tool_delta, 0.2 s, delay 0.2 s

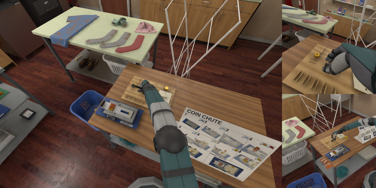R -9 736 564, -43 88 19, 41 0 91, 21, tips 15 28 125, 21 65 126, 4 65 125. Base. Head 85 55. Camera 826, 0 82 57, 100 0 0

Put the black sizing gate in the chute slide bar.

R499501500500500500499t500500500i500500500m500500500 B548501521 E500500
